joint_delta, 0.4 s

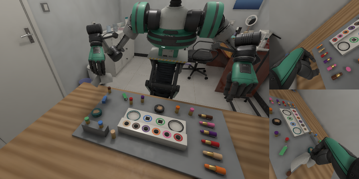R joints 13 34 15 125 55 -98 -13, 430 -298 981, 0 -1 -100, 87 49 -1, 0, tips 12 40 124, 21 47 124, 4 49 125, -12 47 122, -28 49 110. L joints 12 50 1 131 42 -91 30, 440 285 977, -1 0 -100, -100 -1 1, 15, tips 15 -26 124, 15 -68 126, 6 -44 75, -10 -40 66, -22 -39 60. Torso joints 274. Base. Camera 928 51 1292, -77 -26 -59, -32 95 0

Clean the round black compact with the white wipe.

R568461347536478488536500t508539478i497479488m501489494r500501500l500501500 L501500501500501499500499t500500500i501500499m500500500r500500500l500499500 B500500500
